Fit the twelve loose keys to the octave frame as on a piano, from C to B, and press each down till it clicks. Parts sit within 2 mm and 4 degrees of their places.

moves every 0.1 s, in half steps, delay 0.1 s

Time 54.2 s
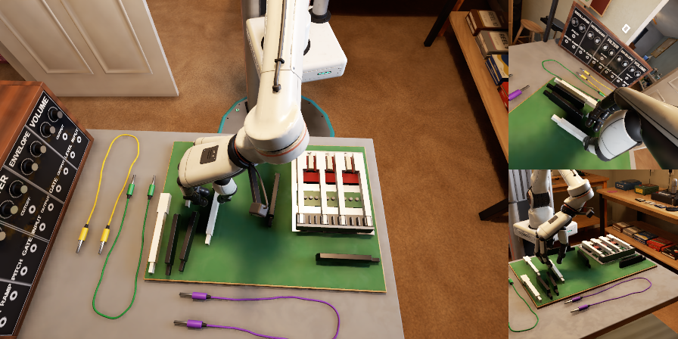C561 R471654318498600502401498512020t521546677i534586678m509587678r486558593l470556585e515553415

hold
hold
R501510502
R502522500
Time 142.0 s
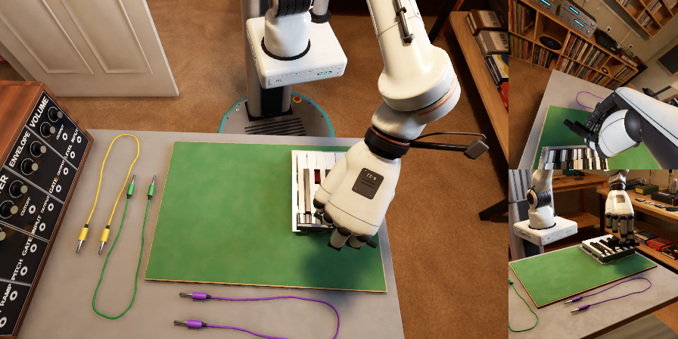C561 R541640297501600506445506417006t521552676i533580678m509579678r486560579l469560572e531548422

R478500550513564497500
R476500550513564497500
R476500550514564495500
R476502550514564495500
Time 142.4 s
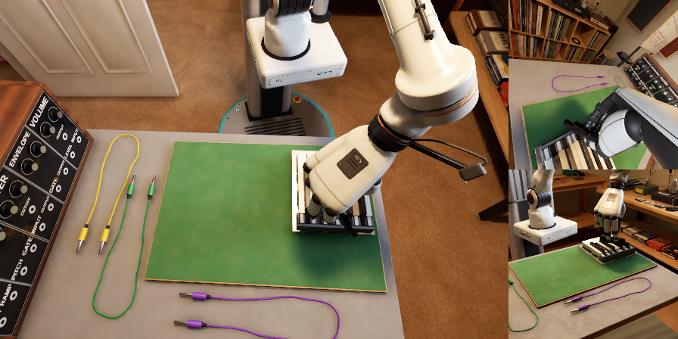C561 R537640308509599511413514452006t521552676i533580678m509579678r486560579l469560572e533550420

R473504551512564493500
R475506554511564490500
R480514542508550492500
R488524526507530498500
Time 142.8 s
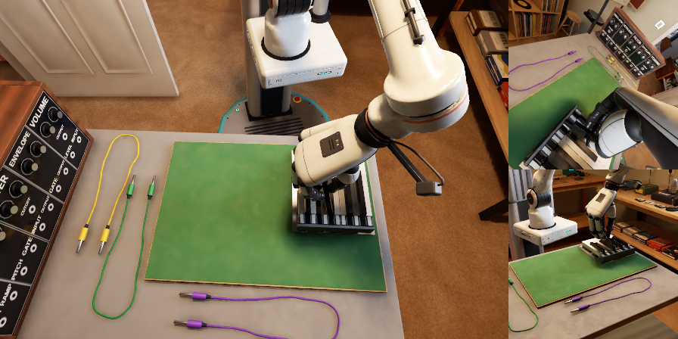C561 R533641318521597510402522497006t521552676i533580678m509579678r486560579l469560572e531551418

R495524511504512499500
hold
R497502503
R498500501502500500500
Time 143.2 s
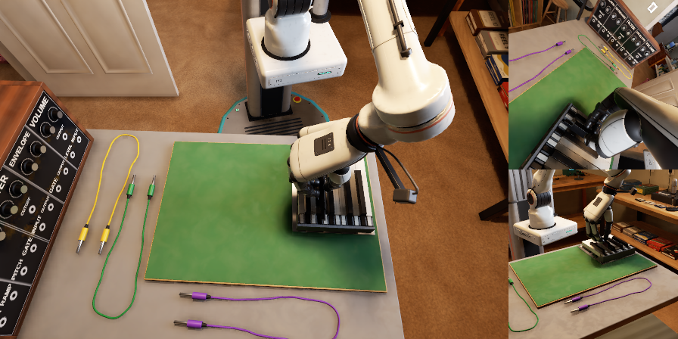C561 R532645320523597510403523506006t521552676i533580678m509579678r486560579l469560572e531552416

hold
R500498502
R495500503
R491504502500498502500
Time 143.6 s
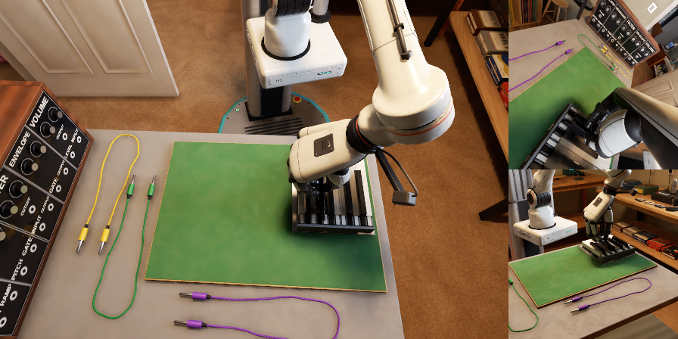C561 R532645320523597511403522507006t521552676i533580678m509579678r486560579l469560572e531552416

R489508502
R491510502
R496510499499500504500
R503506497500500510500
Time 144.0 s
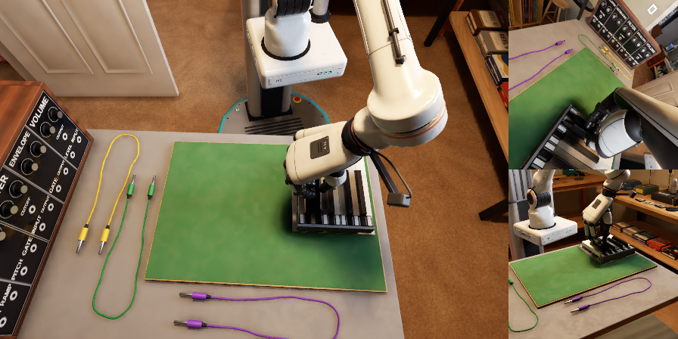C561 R530647320522597511402521506006t521552676i533580678m509580678r486560579l469560572e530552416

R509502496500498516500
R511500497500498518500
R511502498497498520500
R510506502495498519500
